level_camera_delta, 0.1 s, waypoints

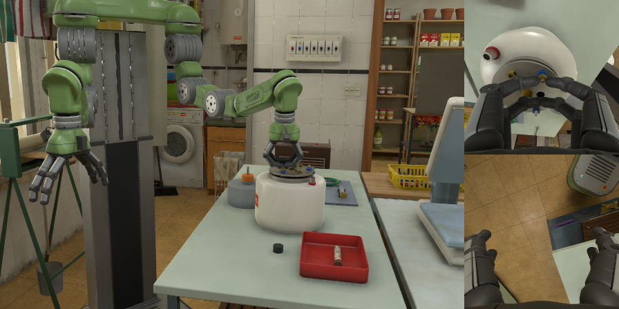R -370 297 941, -1 100 0, 49 1 87, 126, tips 19 -86 139, 18 86 140, -18 86 139, -18 -86 139. L 160 311 1260, 2 98 19, -100 1 6, 7, tips 18 12 130, 18 -11 131, -18 -6 129, -18 6 129. Base. Camera 503, 0 21 98, 100 -1 0

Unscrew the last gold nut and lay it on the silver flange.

R500499501t500500500i500500500m500500499r500500500 L500500500500500500503t500502500i500498500m500498500r500502500 B500500500
